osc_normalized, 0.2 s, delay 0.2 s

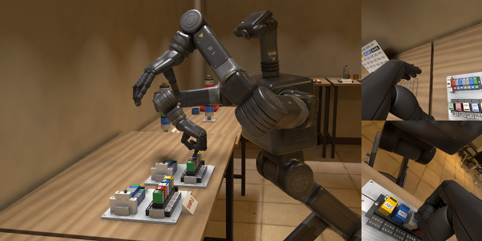R 303 -22 92, -1 -1 -100, -89 45 0, 0, tips 21 43 80, 18 42 122, 6 44 75, -10 40 66, -22 39 60. L 482 233 339, 0 0 -100, -100 0 0, 96, tips 15 12 123, 21 -106 124, 4 -106 125, -13 -107 122, -28 -104 102. Base. Camera 689 1308 502, -24 -95 -20, -97 25 -3

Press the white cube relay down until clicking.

[0.012, -0.001, 0.019, 0.000, 0.000, 0.000, 1.00, 0.000, 0.000, 0.000, 0.000, -0.007, -0.001, 0.000, 0.000, 0.000, 0.000, 0.000, 0.000, 0.000, 0.000, 0.000, 0.012, -0.002, -0.005, 0.000, 0.000, 0.000, -1.00, 0.000, 0.000, 0.000, 0.000, 0.000, 0.000, 0.000, 0.000, 0.000, 0.000, 0.000, 0.000, 0.000, 0.000, 0.000, 0.000, 0.000, 0.000]
